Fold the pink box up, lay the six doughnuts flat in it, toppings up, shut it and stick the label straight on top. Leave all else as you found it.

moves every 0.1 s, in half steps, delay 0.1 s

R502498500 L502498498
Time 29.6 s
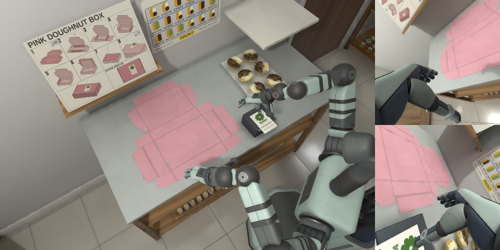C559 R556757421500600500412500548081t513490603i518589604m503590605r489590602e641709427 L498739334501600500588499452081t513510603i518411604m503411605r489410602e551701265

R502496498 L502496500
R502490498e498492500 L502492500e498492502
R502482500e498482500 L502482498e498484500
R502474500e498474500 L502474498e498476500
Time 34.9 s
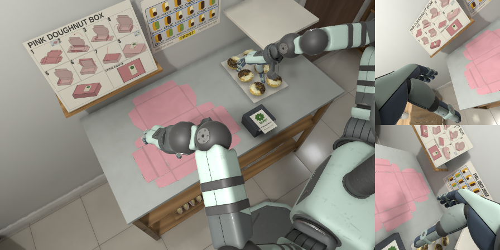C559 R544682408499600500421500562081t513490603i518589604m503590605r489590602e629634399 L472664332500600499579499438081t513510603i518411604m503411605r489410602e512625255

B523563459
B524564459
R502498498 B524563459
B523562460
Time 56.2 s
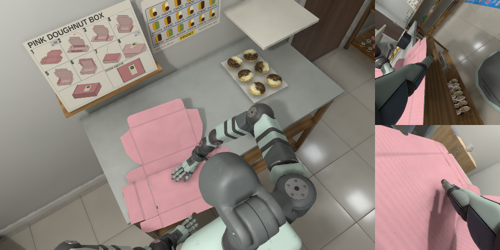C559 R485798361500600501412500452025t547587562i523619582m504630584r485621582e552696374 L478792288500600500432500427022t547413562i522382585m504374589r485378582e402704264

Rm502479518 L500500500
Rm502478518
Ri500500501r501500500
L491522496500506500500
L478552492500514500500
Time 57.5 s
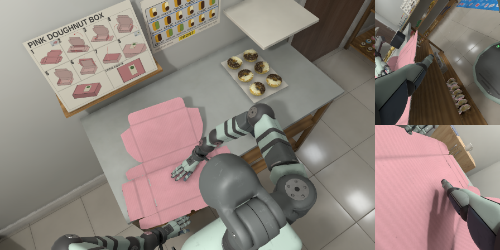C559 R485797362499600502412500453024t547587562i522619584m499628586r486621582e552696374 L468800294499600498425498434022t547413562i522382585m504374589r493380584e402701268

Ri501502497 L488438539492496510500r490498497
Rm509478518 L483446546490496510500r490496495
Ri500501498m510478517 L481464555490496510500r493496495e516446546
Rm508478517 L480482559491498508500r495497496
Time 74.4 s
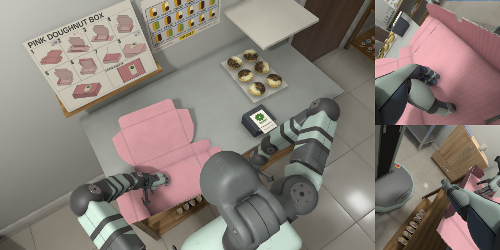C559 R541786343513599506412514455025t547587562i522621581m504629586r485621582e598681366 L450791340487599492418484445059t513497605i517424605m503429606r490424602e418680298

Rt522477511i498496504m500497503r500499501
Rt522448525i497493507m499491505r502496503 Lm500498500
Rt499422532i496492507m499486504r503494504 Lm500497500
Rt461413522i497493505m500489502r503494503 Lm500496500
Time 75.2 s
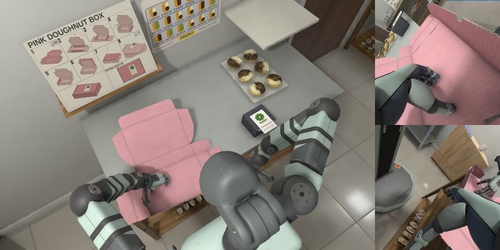C559 R541786343513599506412514455081t517473594i518610590m503612591r489613587e598681366 L450791340487599491418484445060t513497605i518423605m504426605r490424602e418680298

Rt496497496
R508504509500508500500t498499499 L496510493i500503500
R519508523500518500500 L496514493
R505508542500516500500 Lm499497500
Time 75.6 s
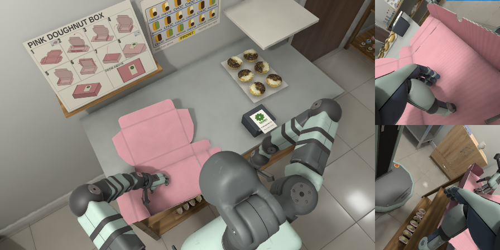C559 R543787345513599505409514461081t513469589i518610590m503611591r490611588e601682365 L450791341487599492418485445060t513497605i518424605m504425605r490424602e418680298

R477506558 Lm499497500
R449504560e447496529 L494514491
R428502546r499500500e431500533
R419498521e426506530 L494514491
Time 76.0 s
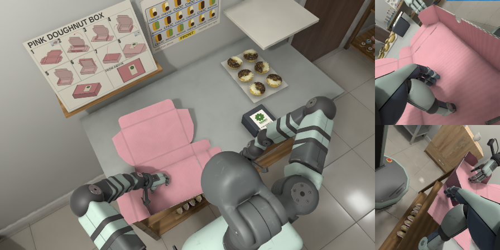C559 R536788356513599505408514464081t513469589i518610590m503611591r490611588e595681368 L450791341488599492418485445060t513497605i518425605m503424605r490424602e418680298

R416496499e428504525
R419498476e429508521
R428500458 Le503512504
R446502448 Lm500497501
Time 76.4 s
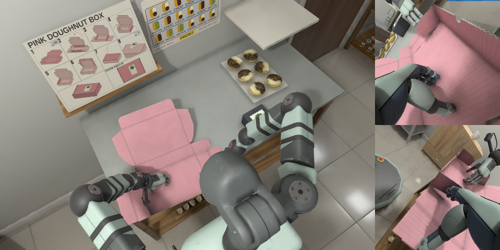C559 R516788353513599504408514464081t513469589i518609590m503611591r489611588e575683375 L450791341488599492418485445060t513497605i518425605m503424605r490424602e418681298

R464504446
R480502463i500501499 Li500501501
R494500483
hold
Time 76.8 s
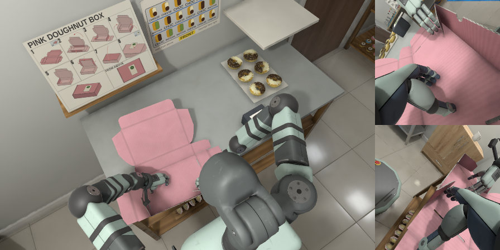C559 R511789346513599505408514464081t513469589i517610590m503611591r489611588e569686375 L450791341488599492418486445060t513497605i518425606m503424605r490424602e418681298

hold
R517498525 Li500501500
R541494559 Lm500498501
R562492571
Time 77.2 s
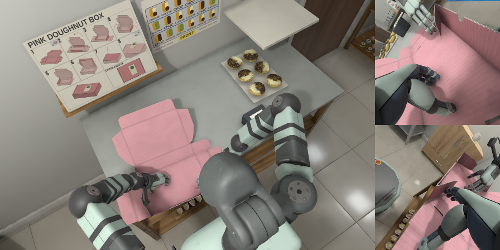C559 R514789350513599505408514464081t513469589i517610589m503611591r489611588e571685375 L450791341488599492418486445061t513497605i518424606m503424605r490424602e418681298

R577492564500502500500
R578486561500504500500
R571478567502504500500
R556478574502506500500
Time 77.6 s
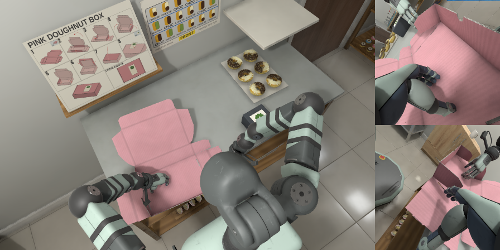C559 R530786364513599504407513465081t513469589i517610589m503611591r489611588e587680371 L450791341488599492418485445060t513497605i518425605m503424605r490424602e418681298

R539484582500506498500
R519494590500506498500e495502503 Li500499500
R498500597500508500500
R485504597500510500500
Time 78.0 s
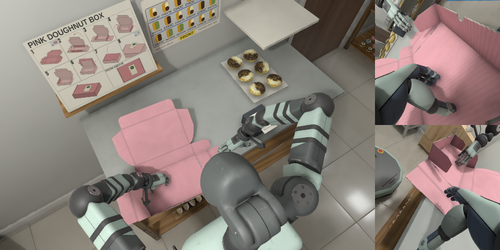C559 R538783384513599504406513470081t513469589i517610589m503611591r489611588e592677369 L450791341487599492418485445060t513497605i518425605m503424605r490424602e418681298

R479506596502510498500
R471510586502512498500
R457516570500512500500
R447524531500508500500
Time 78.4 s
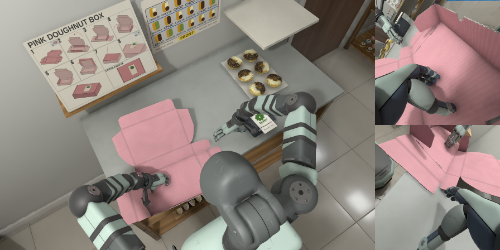C559 R532785404514599503404514478081t513469589i517610589m503611591r489611588e581681373 L450791341488599492418485445060t513497605i518425605m503424605r490424602e418681298

R440532488502504500500
R454522454502500500500
R472504436500494502500i501502499
R481478428500486502500e518476500 Li499497500
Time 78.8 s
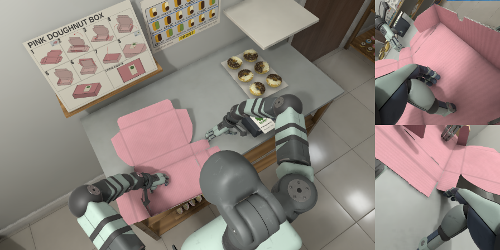C559 R523791401514599503403514481081t513469589i514603594m502611591r489611588e573687375 L450791341487599492418485445057t513497605i518428605m503427605r490424602e418681298

R484456424500478500500i504510494e520462496 Li499493500m500493501
R469452429500478498500i505513492m504500500r501500500e506462499 Li499489500m500491501
R451458439500486498500i503512492m504500500e486472501 Li500487500m500490501
R436474450i501508494m502500500e460480504 Li500487499m500490500
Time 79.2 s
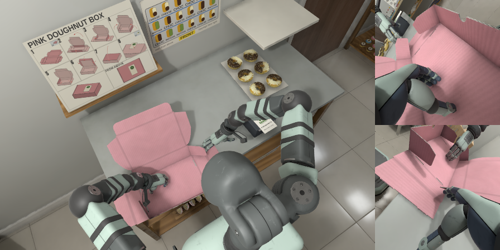C559 R518782387512599504406513469081t513469589i519611589m503611591r489611588e577680374 L449791340487599492418484445055t513497605i517431606m503428605r490424602e418680298

R433492461502498498500i500503497m500500499e450494506 Li500486499
R430508476m499500500 Li500486499m500490501
R432524490i499499500 Li500486499m500491501
R443532502i499498501 Li500485498
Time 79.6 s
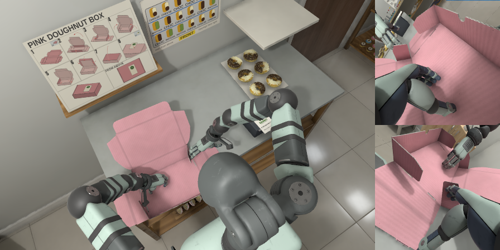C559 R503782379513599505406514468081t513469589i520615585m504611591r489611588e567679375 L449791340487599492418485445058t513497605i517429606m503425605r490424602e418680298

R457534511i499496503 Li500484498
R475524509i499496504 Li500483498
Ri499497503 Li500484498
Li500484497
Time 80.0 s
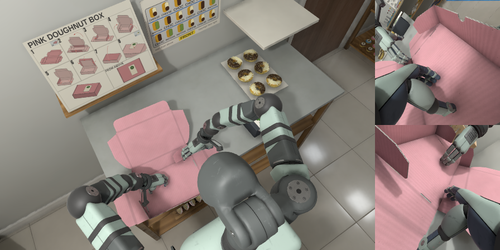C559 R494787381513599505406514468081t513469589i518611589m504611591r490611588e556685375 L449791340487599492418485445059t513497605i517426606m504424605r490424602e418680297

hold
Li501486497
Li501491498
Li501495499
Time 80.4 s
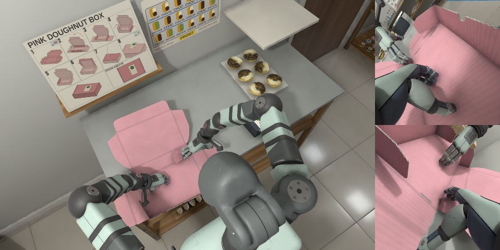C559 R495787381513599505406514468081t513469589i518610590m504611591r490611588e556685375 L449791340487599492418485445064t513497605i518416604m504425605r490424602e418680298

Li500498500m499491501
R502502502 Li501500500
Li500501500m499490501
R502502502 Li501503501
Li500504501
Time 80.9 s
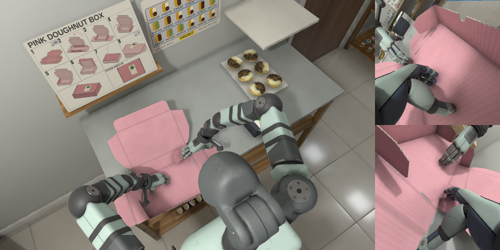C559 R495787381513599505406514468081t513469589i518610590m504611591r490611588e557685375 L449791340487599492418485445064t513497605i518416604m504426605r490424602e418681298

Li500506501m499489501
Li500507501m499489501
R508492500500498500500t500502502i500496503m500497502r500497502 Li501508501
R533466499500492500500t500506505i500493506m500494505r500494505 Li501509501m499488501
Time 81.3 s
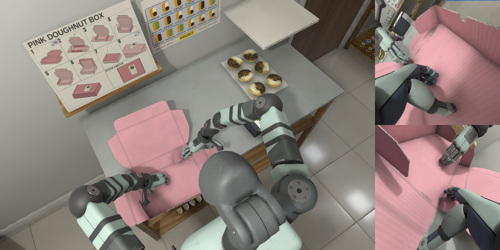C559 R495787381513599505406514467081t513469589i518610590m504611591r490611588e557685375 L450791340488599492418485445063t513497605i518418604m503426605r490424602e418681298

R554450503498490500500t500509507i500490507m500491507r500491507 Li500510502
R560458514494494499500t500510507i500489507m500489507r500490508 Li500510502
R545466519490498500500i500489507m500489507r500489507 Li500510501m499488501
R497460517479498498500t500505503i500489507m500489507r500489507 Li500511501
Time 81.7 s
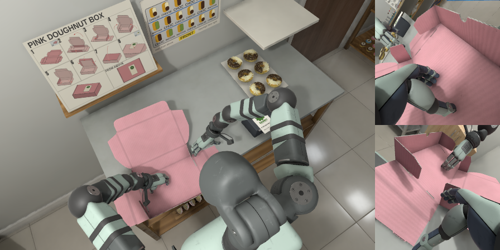C559 R506779383513599503408513462081t513478597i518598598m504600599r490601596e565677375 L450791341488599492418485445062t513497605i518421605m503425605r490424602e418681298

R457450509469498498500t500505503i500490506m500489505r500489505 Lm499488500
R440446504465498499500t500506503i500489504m500489503r500489503 Li500509500
R441450500467500499500t500506504i500489502m500489501r500489501 Lm500488500
R443464491477500499500t500507503i500490500m500490500r500490500
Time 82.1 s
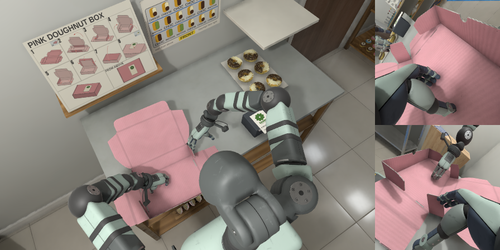C559 R496767385513597478409503459081t513486602i518583606m504584605r490584602e558677375 L450791341488599492418485445059t513497605i518429605m503423605r490424602e418681298

R450482484487500499500t500508503i500491500m500490500r500490500 Li500503500
R463502481t500510502i500491500r500494500 Li500499500
R478518484t500511501i500495500m500495500r500495500 Lm499492502
R493532487t500511500i500497500m500495500r500495500 Li500497500
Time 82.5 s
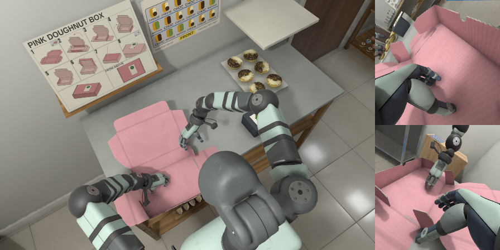C559 R488765381514595472409501459065t513496605i518572606m504575605r490575602e552678375 L450791340487599493418485445059t513497605i518431605m503422604r490424602e418680298

R502538489t500510500 Li500496500
R504540491t500504501i500495500 Li500495500m500493502
R505540493t500498500i500501500e498536498 Li500495500m500493502
R504542491t500501499i500501500 Li500495500m500493502
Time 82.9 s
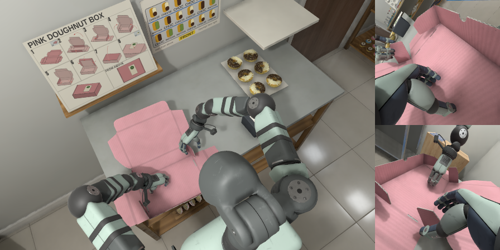C559 R488774379514595472409501459052t513506605i517569606m504571605r490571602e550683375 L450791340487599493418485445060t513497605i518428605m503422605r490424602e418680298

R504536491t500500499 Lm500494502
R503520493t500502500 Li500496500
Rt500508500i500495500m500498500 Li500496500m500494502
Rt500501500i500500499m499500500 Li500496500m499495502
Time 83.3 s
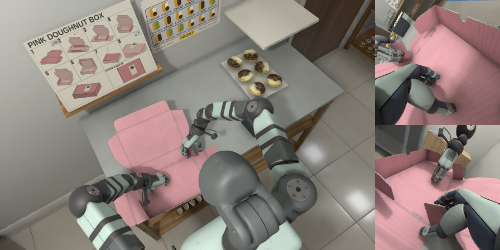C559 R489780378514595472409501459052t513506605i518571606m504570605r490571602e550689374 L450791341487599493418485445061t513497605i518425606m503423605r490424602e418680298

Rt500501500i500501500m500501500
Rt500501500i500498500m500498500r500498500
Rt500504500i500495500m500495500r500495500 Lm500495502
Rt500504500 Li500497499m500496501
Rt500504500i500495500m500495500r500495500
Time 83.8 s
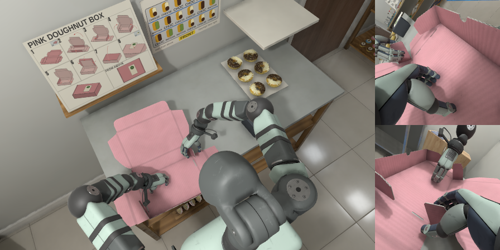C559 R489780378514595472409501459045t513510605i518567605m503568605r490569602e550689374 L450791341487599493418486445061t513497605i518424606m503423606r490424602e418680298

Rt500504500i500495500m500495500r500495500 Li500498499
Rt500504500i500495500m500495500r500495500
Rt500504500i500495500m500495500r500495500 Li500499500
Rt500505500i500495500m500495500r500495500 Lm500497502
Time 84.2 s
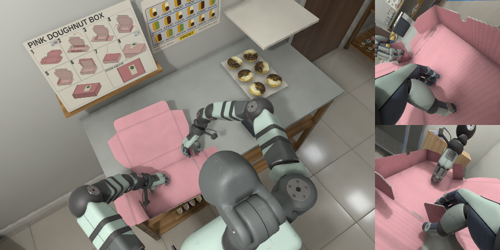C559 R489780378514595472409501459032t513515605i517560605m503561605r490562602e550689374 L450791341487599493418485445062t513497605i518423605m503423605r490424602e418680298

Rt500505500i500495500m500495500r500495500 Li500500501
Rt500505500i500495500m500495500r500495500
Rt500505500i500495500m500495500r500495500 Li500501500
Rt500505500i500495500m500495500r500495500
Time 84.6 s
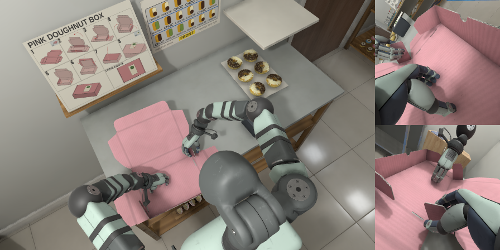C559 R489780378514595472409501459022t513520605i517555605m503555605r490556602e550689374 L450791341487599493418486445061t513497605i518423606m503424605r490424602e418680298

Rt500505500i500495500m500495500r500495500
Rt500506500i500495500m500495500r500495500
Rt499506500i500495500m500495500r500495500 Li500501500
Rt499506500i500495500m500494500r500495500 Lm499497502
